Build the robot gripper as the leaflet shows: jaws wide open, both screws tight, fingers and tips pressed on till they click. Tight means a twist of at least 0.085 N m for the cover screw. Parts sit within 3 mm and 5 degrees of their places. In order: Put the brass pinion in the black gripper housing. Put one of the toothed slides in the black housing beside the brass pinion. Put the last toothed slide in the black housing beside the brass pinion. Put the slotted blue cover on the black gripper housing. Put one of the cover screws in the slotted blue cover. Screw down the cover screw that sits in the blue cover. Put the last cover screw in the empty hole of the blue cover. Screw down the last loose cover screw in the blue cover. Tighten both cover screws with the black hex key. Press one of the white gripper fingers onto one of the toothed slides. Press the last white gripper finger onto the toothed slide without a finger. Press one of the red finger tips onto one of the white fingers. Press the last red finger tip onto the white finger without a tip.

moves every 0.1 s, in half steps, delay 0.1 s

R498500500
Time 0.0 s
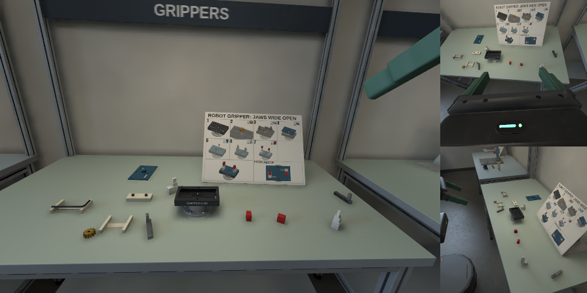C519 R553502307480559578598504521110e483434229

B500503500
B502511500
B503523500
B505535500
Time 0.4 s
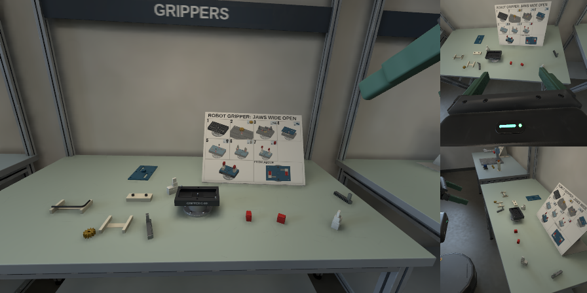C519 R552502307480559578598505521110e481434229

B506544500
B507551500
B508558500
B509562500
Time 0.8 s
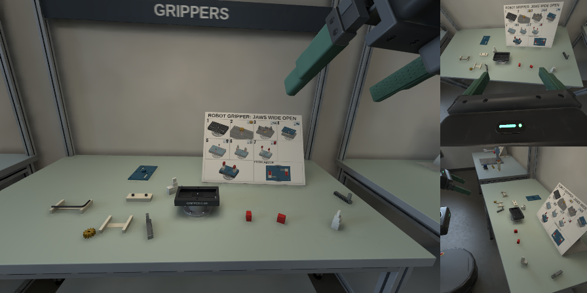C519 R529502311480559578598504521110e462434232

B509564500
B509564500
B509562500
B508558500
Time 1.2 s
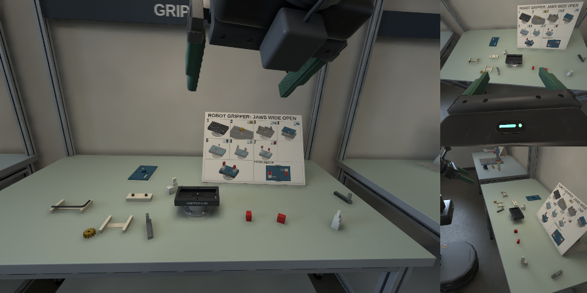C519 R501502316480559578598504521110e434434236

B507552500
B506544500
B505535500
B503524500
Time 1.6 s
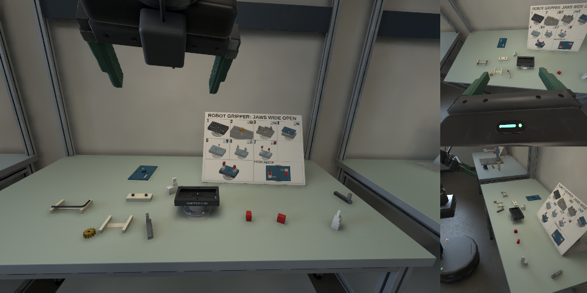C519 R479502319481559578598504521110e411434240

B501512500
hold
hold
hold
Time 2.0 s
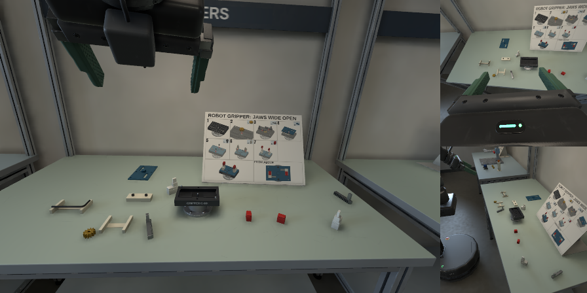C519 R475502320480559578598504521110e405434241

hold
hold
R498494500504504499500
R497490503506512499496
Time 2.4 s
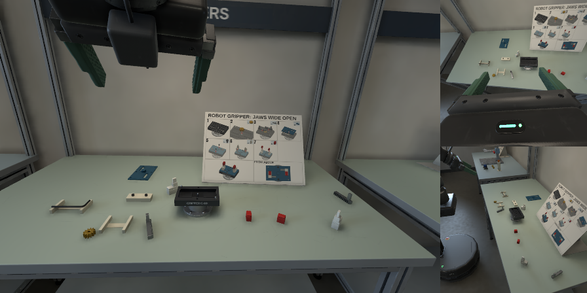C519 R475502320480559578598504521110e405434241

R490486509510520498500
R481488515516526498488
R470494520519530503500
R463502524518530508491
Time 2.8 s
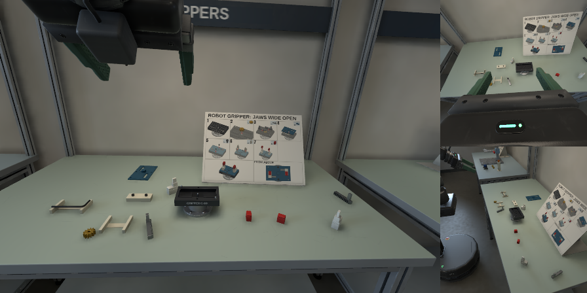C519 R473500322495551586600502505098e398434237

R454512528517530510500
R446522532518530512492
R439534534515528517500
R433544538511526520491
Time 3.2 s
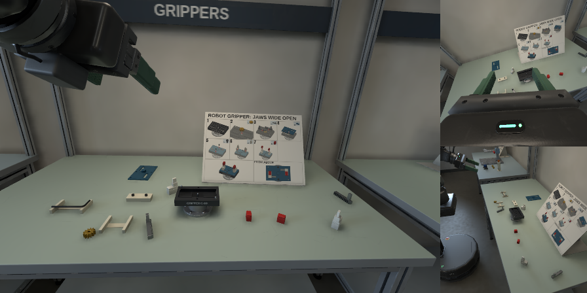C519 R462503329511539591598512483081e388435229

R430552541507526521500
R427558539504524524492
R427566537500520523500
R431570536495518520493
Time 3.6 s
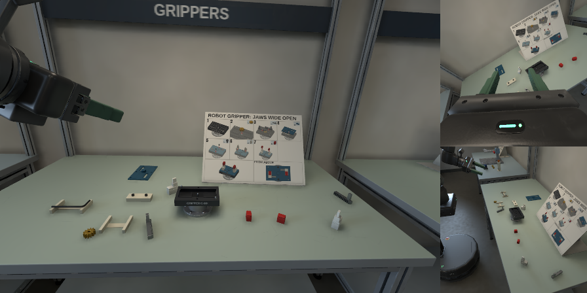C519 R446515337522538590589529466064e389436223

R435574537490518519500
R439578534486520516497
R440586532481520513500
R443588529480520509500
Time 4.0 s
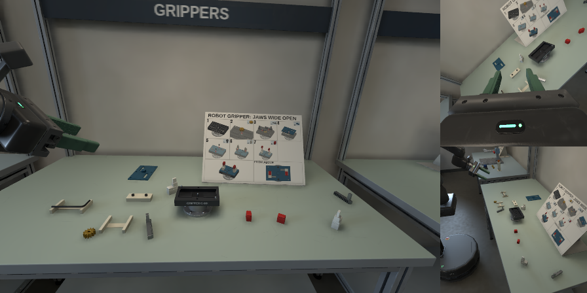C519 R434530344529547583580536452054e398434231

R449592527476520504500
R455594524475522500500
R462596520475522498500
R468598519474522496500
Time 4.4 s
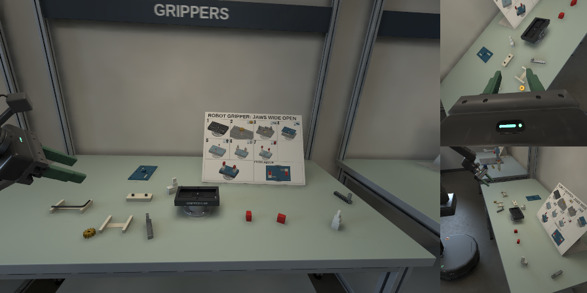C519 R421552350541563566568527431054e401435256

R477600514475524492500
R482600509477524489500
R489590505479520491500
R498574500483516492500
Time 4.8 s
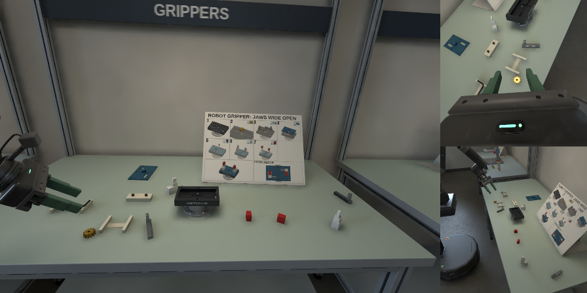C519 R416575353556570545555509417054e394445286

R501550498488510495500
R501528498493506498500
R501512498498502499500
R501506498
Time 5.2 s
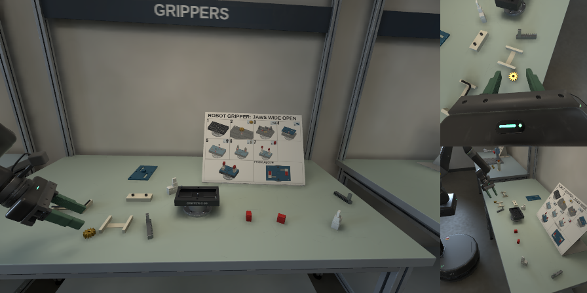C519 R416584353561571535549500413054e391454301

R502502500500500500500
hold
hold
R500498498
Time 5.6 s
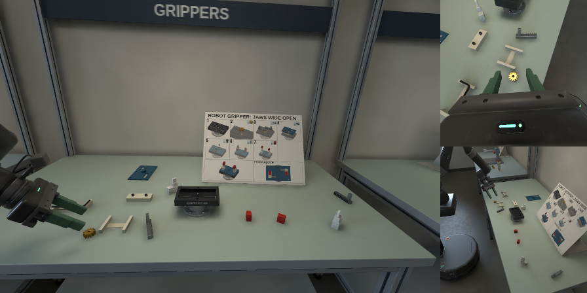C519 R416585353562571535549500413054e390455302

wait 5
R501496496
hold
hold
hold
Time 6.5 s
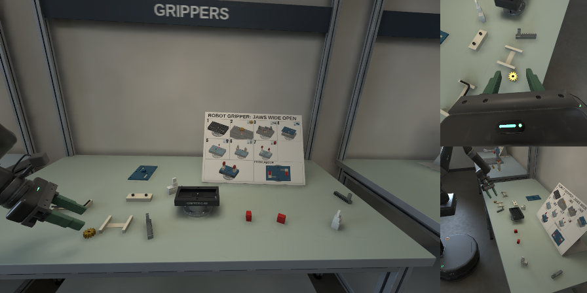C519 R416585353562571535549500413054e390454301

R502500500500500500503
R504502501
R507504504500500500496
R507506504
R507506504500500500490
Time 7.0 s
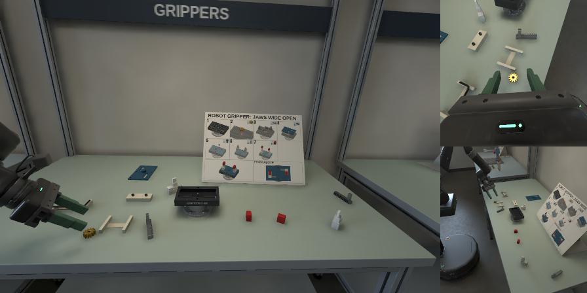C519 R417586354562571535549500413057e391455302

R505506503
R504506501
R504508501
R504510501500500500497
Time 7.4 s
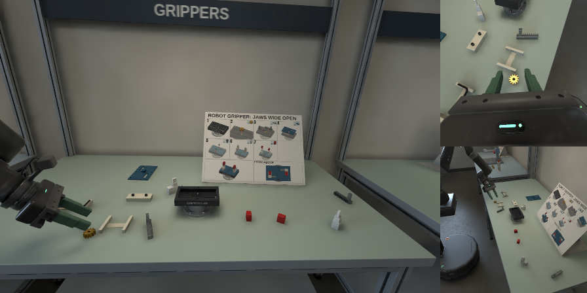C519 R418587355562571534549500413047e391456304

R502510500500500500507
R500508498
R500508498
R500510498
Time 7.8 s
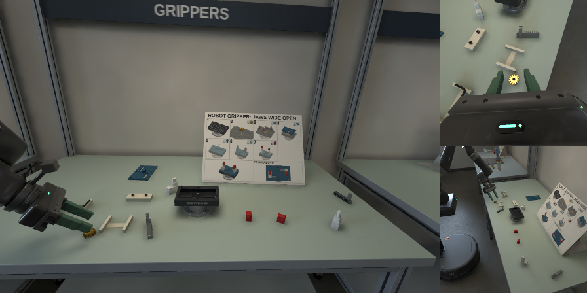C519 R419590355562571534549500413044e391458306

R500510498
R500510498
R501508498
R502508500
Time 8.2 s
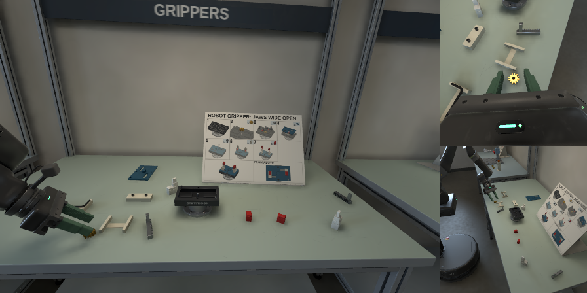C519 R419592355562571534549500413044e391460308

R502510500
R500510498
R500510498
R500510498
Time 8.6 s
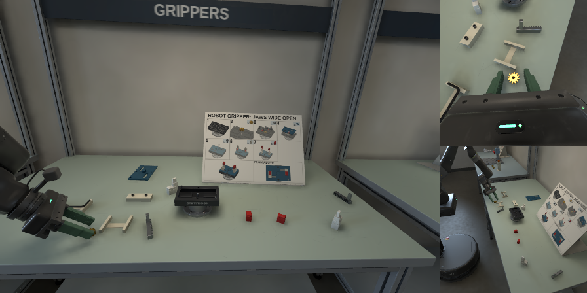C519 R419595355562571534549500413044e390462310

R500510498
R501508498
R501508498
R501510498
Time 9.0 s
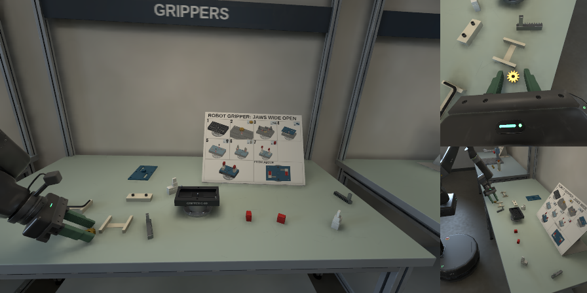C519 R419597355562571534549500413044e390463312

R500510500
R500498498
hold
hold
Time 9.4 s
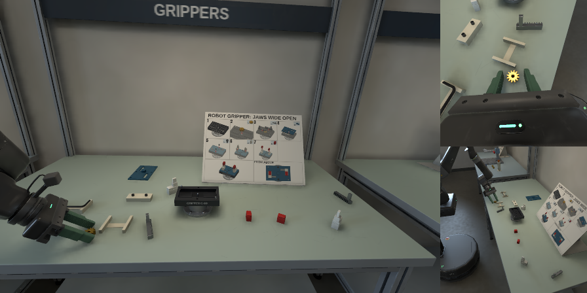C519 R419597355562571535549500413044e389464313

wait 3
R502498500
R500496500500500500495
hold
hold
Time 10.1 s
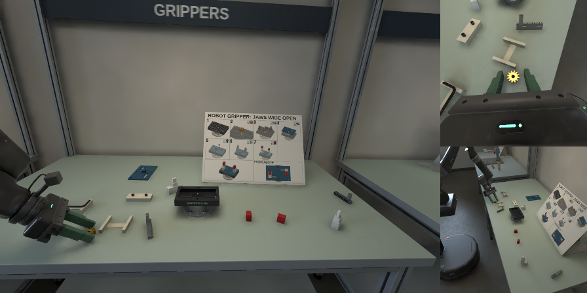C519 R419597355562571534549500413044e390464312

hold
R502498500502500500495
hold
R500500498500500500495
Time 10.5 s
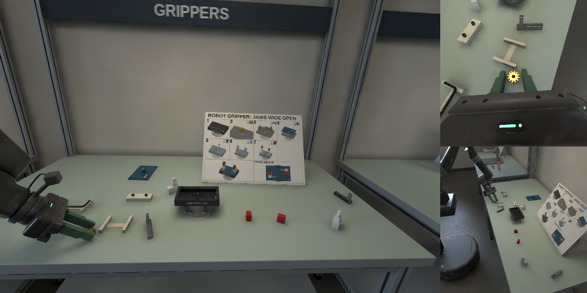C519 R419597355562571535549500413034e390463312

hold
R500498498500500500495
hold
R501498498500500500495
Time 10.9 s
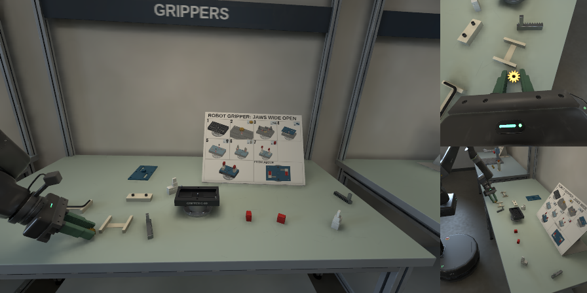C519 R419597355562571535549500413027e389464312

hold
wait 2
R500488500
R504472501502496501500
R521448511507486504500
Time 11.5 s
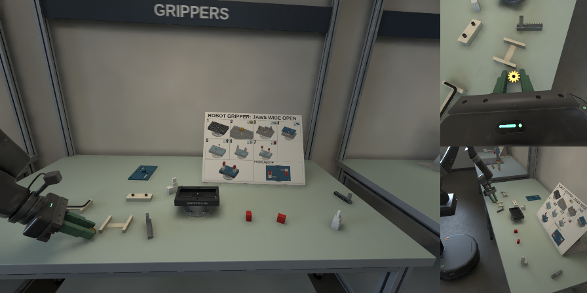C519 R419596355562571535549500413026e390463312

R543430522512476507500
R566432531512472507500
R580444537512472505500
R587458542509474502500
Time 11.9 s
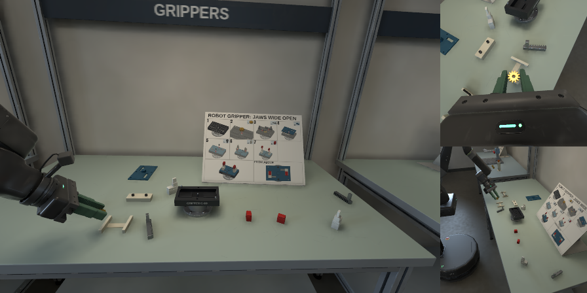C519 R427583360552570548562508422026e399453300

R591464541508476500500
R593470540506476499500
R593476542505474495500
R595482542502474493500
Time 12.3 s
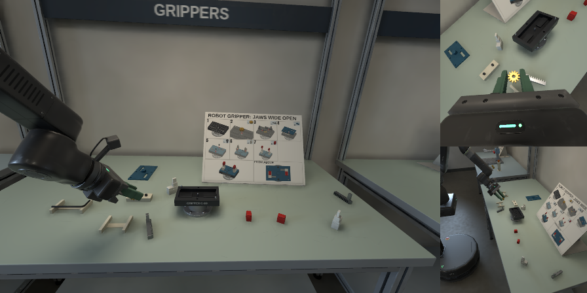C519 R447575370540568561576513436026e413450294

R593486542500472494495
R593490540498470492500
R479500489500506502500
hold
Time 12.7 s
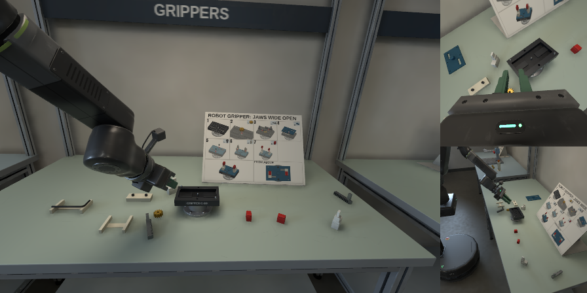C519 R468573380529566569588509454022e425454296

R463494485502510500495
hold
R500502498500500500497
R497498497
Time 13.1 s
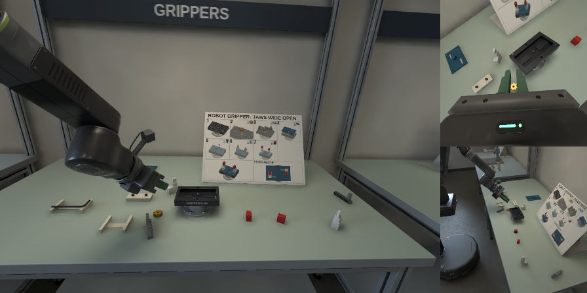C519 R461573376534566567584511446012e420452295

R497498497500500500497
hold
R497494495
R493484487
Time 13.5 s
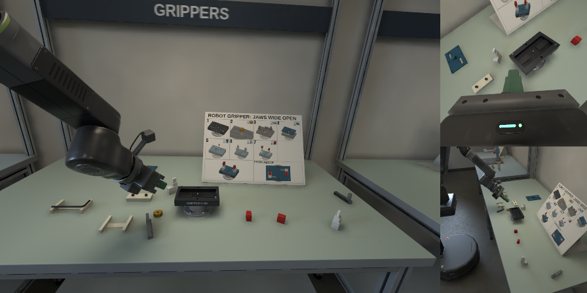C519 R461573376534566567584511446000e420452295

R487472474501498498514
R477456456501492496500
R470450448499486494538
R473466457497486495500
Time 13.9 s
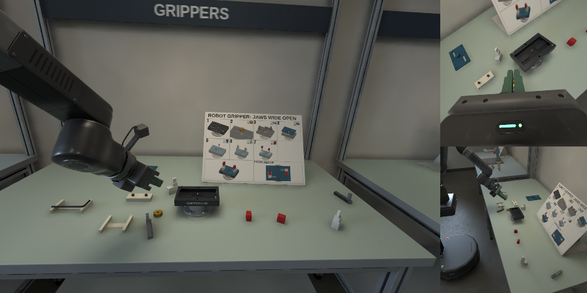C519 R458568371533566568585510449013e418447288

R479490468495486495500e503486464
R482502478495484497516e518492473
R485518491495482497500e532504496
R491538506495480495500e540518527
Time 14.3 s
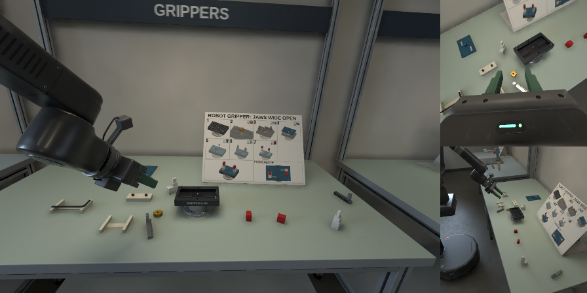C519 R453564363528567569591505459054e418443278

R499560521495480495500
R505576534493484498500
R510578539496488499500
R509566537498490500500
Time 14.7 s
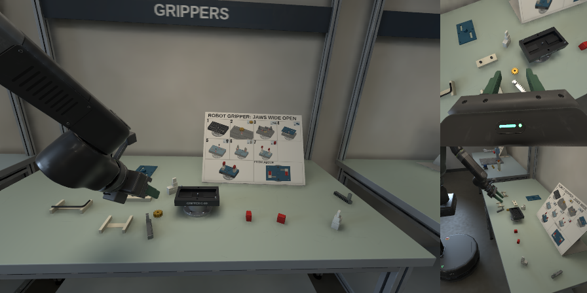C519 R452576368521569569596501471054e427450288

R511546526498494500500
R506528515
R501514506
R500506502
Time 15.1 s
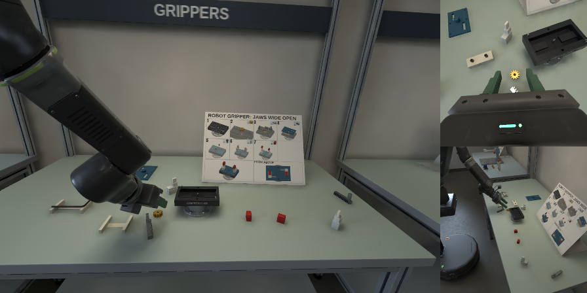C519 R454587374517570569597500476054e434458299

hold
hold
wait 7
R498498499
R496498499
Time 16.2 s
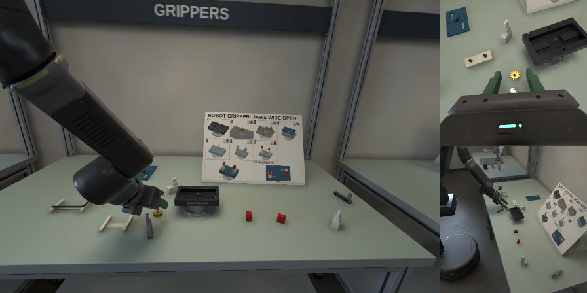C519 R455588375517570569597500476054e434459300

hold
hold
hold
R501508506500500500494
R504518516
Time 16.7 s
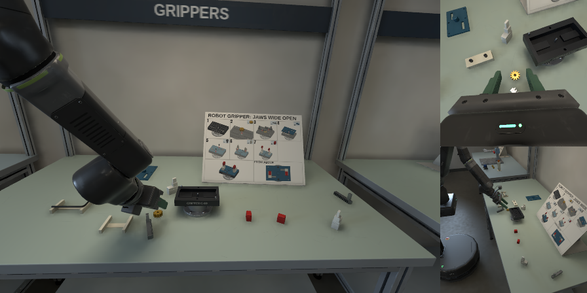C519 R454588375517570569597500476054e434459300

R502530514500502500500
R500534506
R500526502
R500516498500500500496
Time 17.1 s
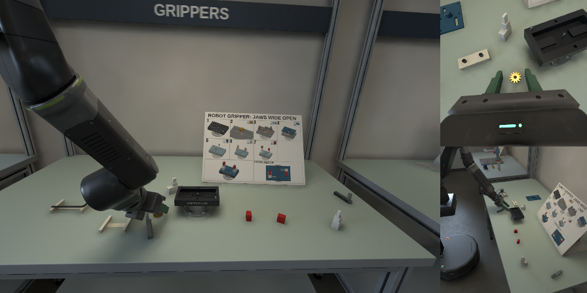C519 R455595378518571568597500475048e438464304

R500508498
hold
hold
hold
R498498499500500498495
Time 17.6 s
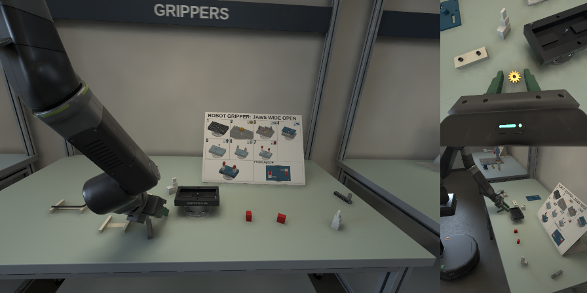C519 R455597378518571568597500475044e439466306

hold
R497498497502500500495
hold
R500498498500500500495
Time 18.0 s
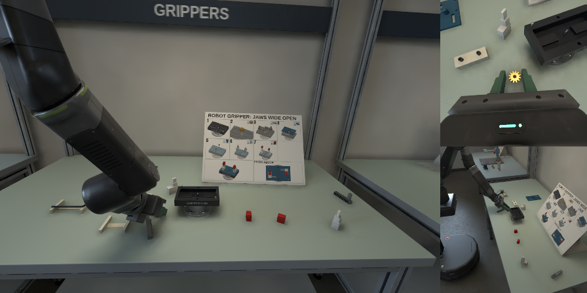C519 R455597378518570569597500475034e439467306

hold
R498498499500500500495
hold
R498498499500500500495
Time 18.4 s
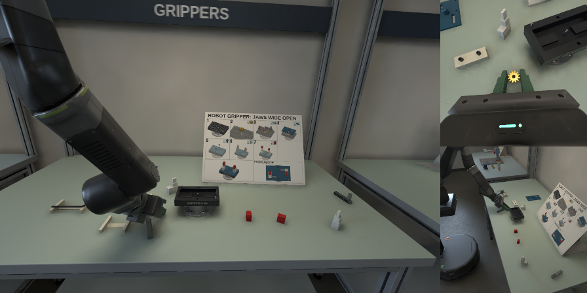C519 R455597378518571569597500475026e439467306

hold
hold
hold
R500486498
